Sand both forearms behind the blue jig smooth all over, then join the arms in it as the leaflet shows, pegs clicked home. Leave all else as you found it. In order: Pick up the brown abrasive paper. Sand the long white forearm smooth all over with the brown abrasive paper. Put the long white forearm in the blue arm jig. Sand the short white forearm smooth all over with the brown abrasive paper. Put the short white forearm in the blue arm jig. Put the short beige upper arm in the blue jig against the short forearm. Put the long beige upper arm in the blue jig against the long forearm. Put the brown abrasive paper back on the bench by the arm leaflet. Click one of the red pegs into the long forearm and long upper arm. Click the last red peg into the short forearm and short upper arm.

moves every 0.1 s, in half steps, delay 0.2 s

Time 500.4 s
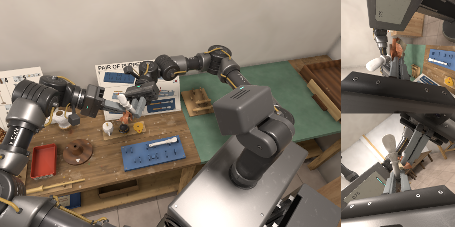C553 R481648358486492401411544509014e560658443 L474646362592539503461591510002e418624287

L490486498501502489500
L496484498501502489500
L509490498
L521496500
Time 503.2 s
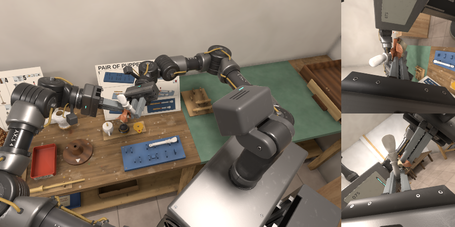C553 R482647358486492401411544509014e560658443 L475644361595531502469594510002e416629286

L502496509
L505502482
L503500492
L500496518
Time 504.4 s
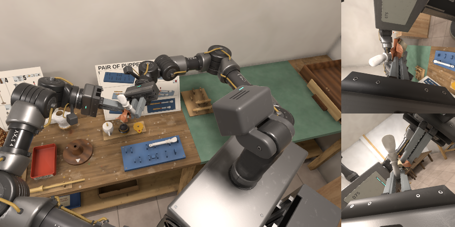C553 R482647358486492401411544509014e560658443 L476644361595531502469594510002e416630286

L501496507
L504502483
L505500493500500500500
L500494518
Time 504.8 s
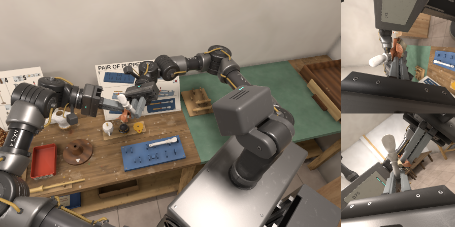C553 R482647358486492401411544509014e560658443 L476644361595531502469594510002e416630286

L501496507
L504502483
L503500492
L502494517
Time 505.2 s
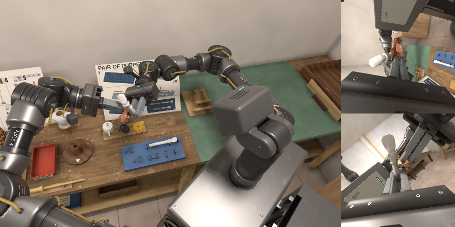C553 R482647358486492401411544509014e560658443 L476644361595532502468594510002e416629286

L501496507
L504502483
L505500493
L500494518
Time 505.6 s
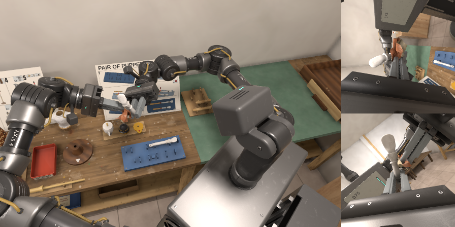C553 R482647358486492401411544509014e560658443 L476644361595532502468594510002e416629286

L501496507
L504502480
L503502479
L500496497
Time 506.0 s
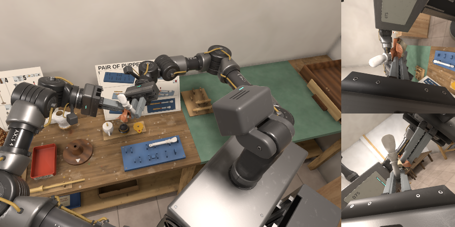C553 R482647358486492401411544509014e560658443 L476644361595532502468594510002e416629286

L501494513
hold
hold
hold
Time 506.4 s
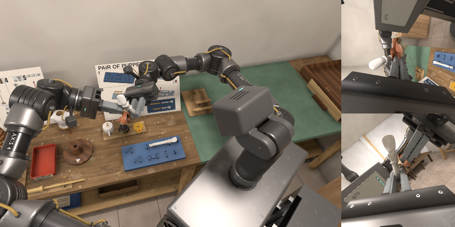C553 R481647358486492401411544509014e560658443 L475644361595531501469594511002e416629287

L502498499
hold
L504498510
L503498516
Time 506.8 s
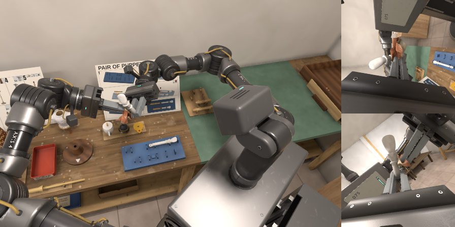C553 R481647358486492401411544509014e560658443 L475644361595531501469594511002e416629287

L503498497
L502500475
L501498489
L500494521
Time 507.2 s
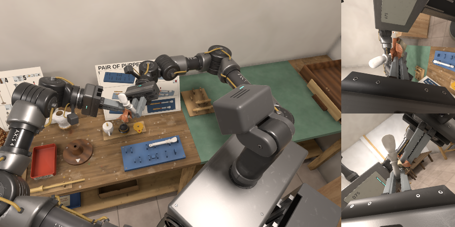C553 R482647358486492401411544509014e560658443 L476644361595532502468594510002e416629286

L503496516
L507502486
L504500489
L499494514
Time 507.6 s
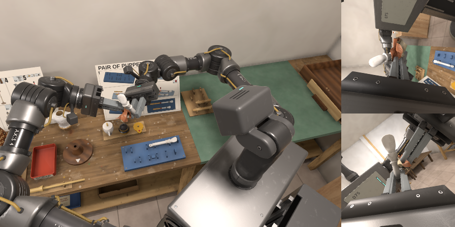C553 R482647358486492401411544509014e560658443 L476644362595532502468594510002e416629287

L501496510
L504502486
L505500493
L502494517
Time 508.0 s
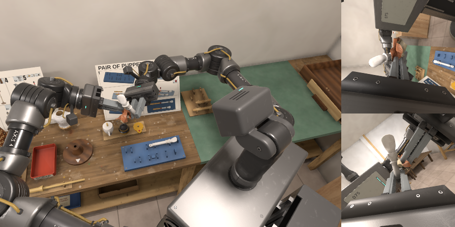C553 R482647358486492401411544509014e560658443 L476644361595531502469594510002e416629287

L501496510
L504500483
L503500492
L500494518
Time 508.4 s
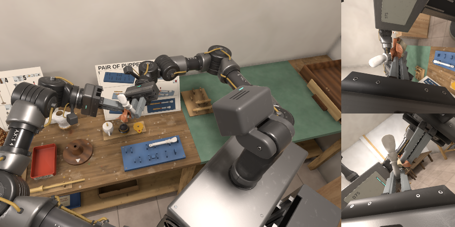C553 R482647358486492401411544509014e560658443 L476644361595532502468594510002e416629287

L501496510
L504502483
L504500489
L502494517
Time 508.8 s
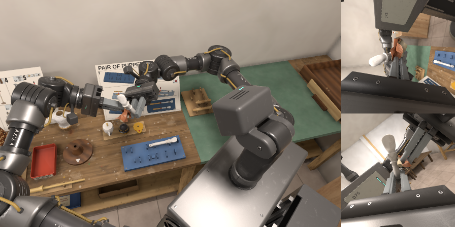C553 R482647358486492401411544509014e560658443 L476644361595532502468594510002e416629287

L501496510
L504502483
L503500492
L500494518
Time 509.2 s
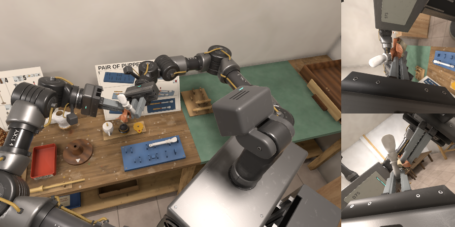C553 R482647358486492401411544509014e560658443 L476644361595532502468594510002e416629287

L501496510
L504502483
L504500489
L500494518
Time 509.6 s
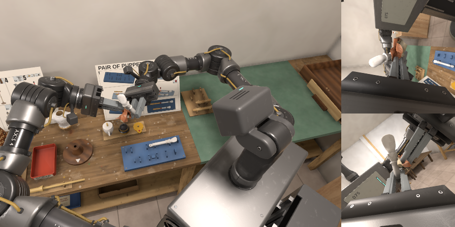C553 R482647358486492401411544509014e560658443 L476644361595531502469594510002e416629287

L501496510
L504502483
L505500490
L500494518
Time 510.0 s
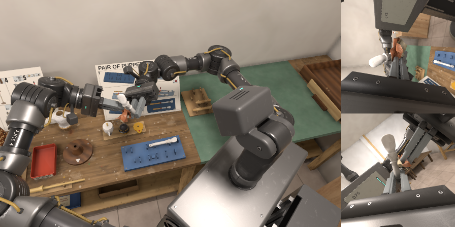C553 R482647358486492401411544509014e560658443 L476644361595532502468594510002e416629287

L499496511
L504502483
L505500490
L499494517
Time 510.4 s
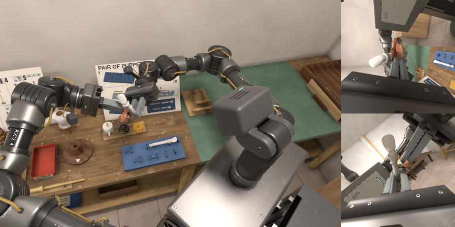C553 R482647358486492401411544509014e560658443 L476644361595532502468594510002e416629287

L501496510
L504502483
L505500490
L500494518
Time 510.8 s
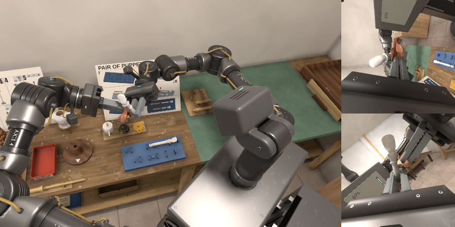C553 R482647358486492401411544509014e560658443 L476644361595532502468594510002e416629287

L499496511
L504502483
L504502478
L500496497
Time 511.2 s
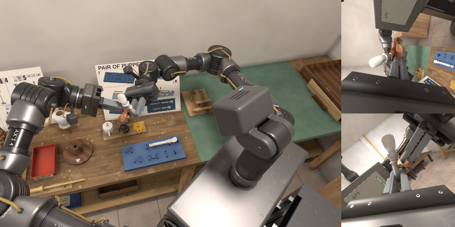C553 R482647358486492401411544509014e560658443 L476644361595532502468594510002e416629287

L499494511
hold
hold
hold
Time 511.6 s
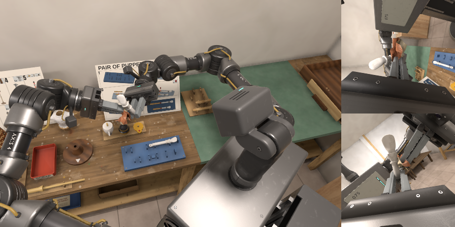C553 R481647358486492401411544509014e560658443 L475644361595531501469594511002e416629287

hold
L482508500
L464514505
R500500500500500500500 L459496504500498503500
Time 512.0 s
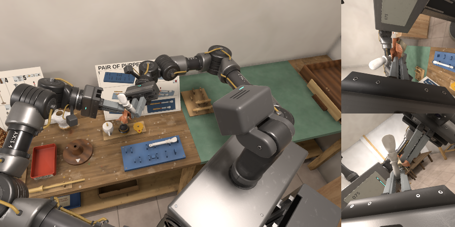C553 R481647358486492401411544509014e560658443 L475644361595531501469594511002e417629287

L466468501501500507500
L473450494499500508500
L481450493499500508500
L496468495
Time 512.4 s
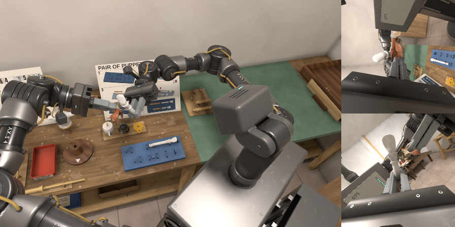C553 R481648358486492401411544509014e560658443 L467640361594534502466593511002e419620287

L510490499
L514504501500500500500
hold
L503500500
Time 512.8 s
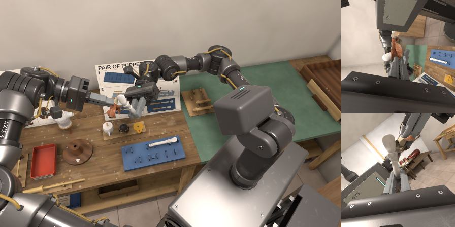C553 R481648358486492401411544509014e560658443 L468636361593536502464593510002e420617286

hold
hold
hold
hold
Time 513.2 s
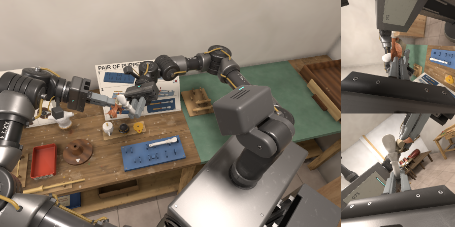C553 R481648358486492401411544509014e560658443 L468636361593536502464593510002e420618286

L504498502500500497500
L507496505
L507496505500500497500
hold
hold
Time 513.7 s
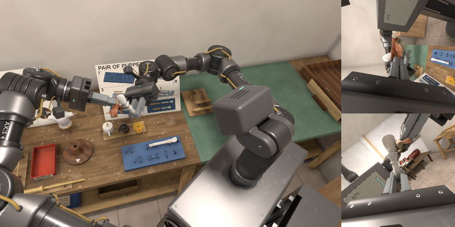C553 R481648358486492401411544509014e560658443 L469636361594535502465593510002e419619287

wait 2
L504504499
L507506499
L499494498
L490482498
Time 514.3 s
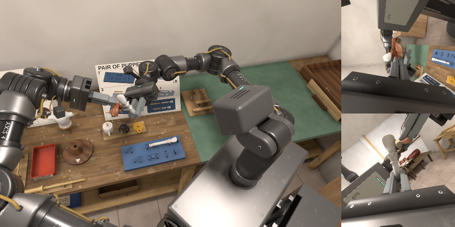C553 R481648358486492401411544509014e560658443 L470636362594535502465593510002e419620287

L502494499
L517514501
L508506501
L492486499
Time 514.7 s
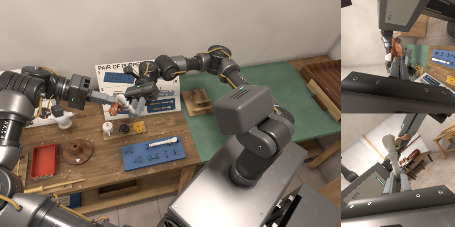C553 R481647357486492401411544509014e560658443 L470635361594535502465593510002e419620287

L497492500
L516512500
L510504499
L493486498
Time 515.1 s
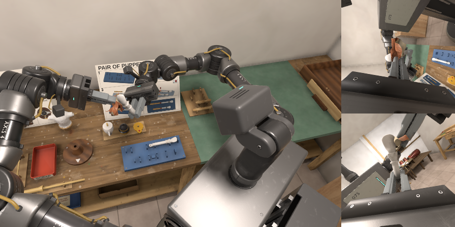C553 R481648357486492401411544509014e560658443 L470635361594535502465593510002e419620287

L497492500
L513510499
L507506499
L492488499
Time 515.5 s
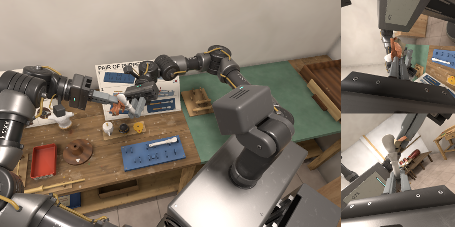C553 R481647357486492401410543509014e560658443 L470635361594535502465593510002e419620287

L498494501
L514512501
L507506499
L493490498
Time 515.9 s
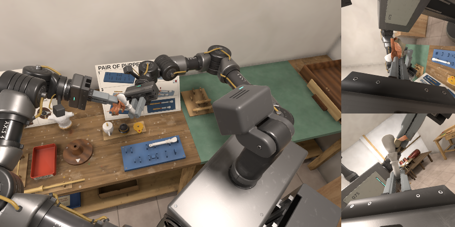C553 R481647357486492401410543509014e560658443 L470635361594535502465593510002e419620287

L497494500
L513512499
L507506499
L493488498
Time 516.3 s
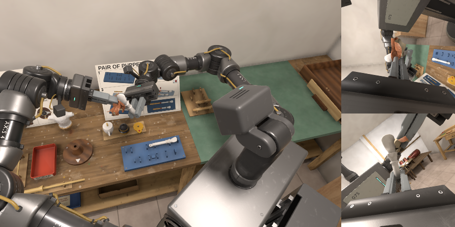C553 R481647357486492401410544509014e560658443 L470635361594535502465593510002e419620287

L497494500
L514512501
L507506499
L492488499
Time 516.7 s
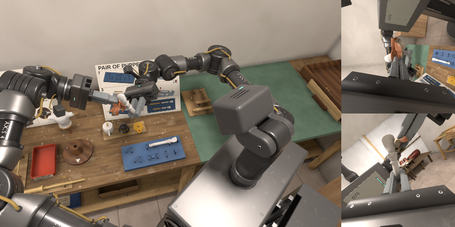C553 R481647357486492401410543509014e560658443 L470635361594535502465593510002e419620287

L497494500
L514512501
L508506501
L492490499
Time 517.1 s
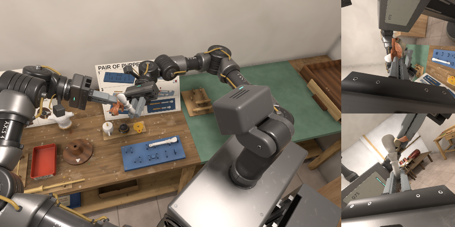C553 R481648358486492401410543509014e560658443 L470635361594535502465593510002e419620287

L497494500
L513512499
L507504499
L492490499
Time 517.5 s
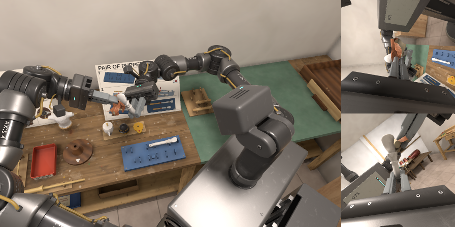C553 R481647358486492401410543509014e560658443 L470635361594535502465593510002e419620287

L497494500
L514512501
L506504500
L492488499
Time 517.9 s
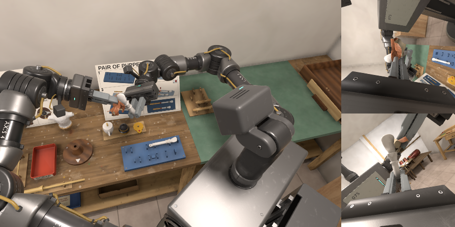C553 R481647358486492401410544509014e560658443 L470635361594535502465593510002e419620287

L497494500
L516514500
L513514499
L500500500
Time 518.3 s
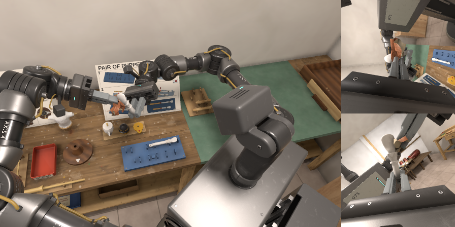C553 R481647358486492401410543509014e560658443 L470635361594535502465593510002e419620287

L493492501
L497494500
hold
hold
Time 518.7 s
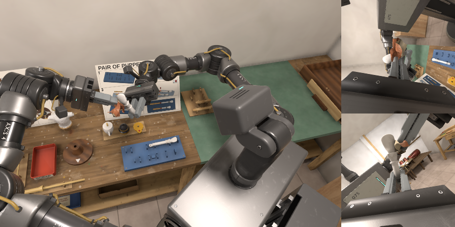C553 R481647358486492401411544509014e560658443 L470635361594535502465593510002e419619287

hold
hold
hold
hold
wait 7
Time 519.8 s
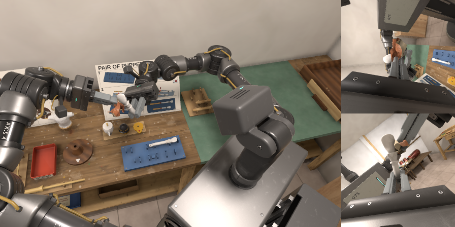C553 R481647358486492401411544509014e560658443 L470635361594535502465593510002e419619287

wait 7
L503500500
L506506500
L502500499
L490486498
R500500500 L496488498
L511508501
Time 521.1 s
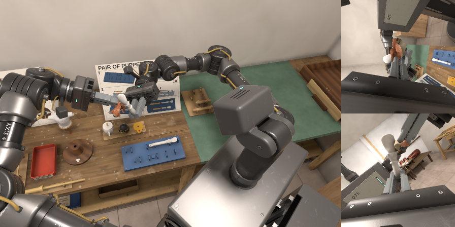C553 R481647358486492401411544509014e560658443 L470635361594535502465593510002e419619287

L513512502
L494494500
L492488499
L510506499
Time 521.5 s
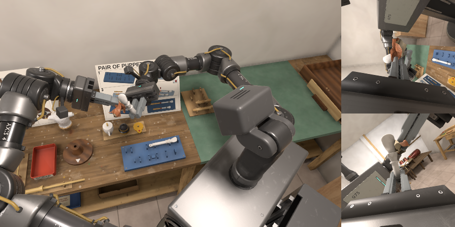C553 R481647358486492401411544509014e560658443 L470635362594535502465593510002e419620287

L513510499
L496494498
L493488501
L508506501
